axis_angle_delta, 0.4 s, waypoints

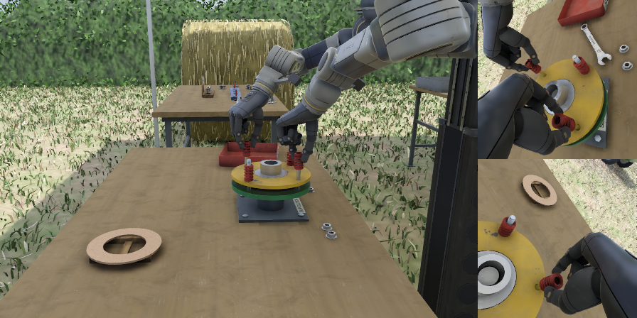R 453 -57 161, 1 0 -100, 88 47 1, 8, tips 15 30 124, 15 62 126, 6 44 69, -10 40 61, -21 40 55. L 335 62 161, 0 0 -100, -57 82 0, 8, tips 15 -30 124, 16 -63 126, 7 -43 70, -10 -40 61, -21 -40 55. Base. Camera 505 991 424, -3 -96 -28, -100 3 -1

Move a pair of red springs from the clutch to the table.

right position: 5.0 -0.2 5.0; rotation: -0.42 0.12 -0.90 0.6; gripper: 0.0; thumb: 0.1 0.9 -0.2; index: 0.2 -1.0 -0.3; middle: 0.0 0.0 -0.5; ring: 0.0 0.0 -0.3; little: 0.0 0.1 -0.3
left position: 5.0 -0.2 5.0; rotation: 0.64 -0.66 0.40 0.2; gripper: 0.0; thumb: 0.1 -1.6 -0.4; index: 0.2 1.5 -0.5; middle: 0.0 0.0 -0.4; ring: 0.0 -0.1 -0.4; little: 0.0 0.0 -0.2
base: 0.0 0.0 0.0
